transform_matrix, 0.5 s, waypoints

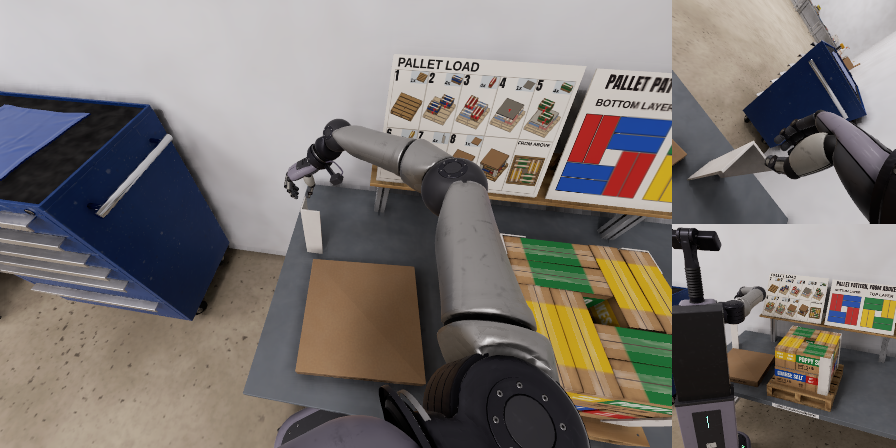R 618 -142 256, 0 1 -100, 40 92 1, 18, tips 13 24 105, 17 55 105, 3 55 105, -11 55 102. Base. Head -23 53. Camera 119 -31 788, 56 -23 -80, -39 -92 0
matrix: -0.915 0.402 -0.004 0.618 0.402 0.915 0.008 -0.142 0.007 0.005 -1.000 0.256; gripper: 0.018; thumb: 0.013 0.024 0.105; index: 0.017 0.055 0.105; middle: 0.003 0.055 0.105; ring: -0.011 0.055 0.102
base: 0.000 0.000 0.000
head: -0.401 0.921

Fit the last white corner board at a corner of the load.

matrix: -0.918 0.395 -0.001 0.619 0.395 0.918 -0.001 -0.140 0.001 -0.002 -1.000 0.217; gripper: 0.025; thumb: 0.013 0.021 0.105; index: 0.017 0.058 0.105; middle: 0.003 0.058 0.105; ring: -0.011 0.058 0.102
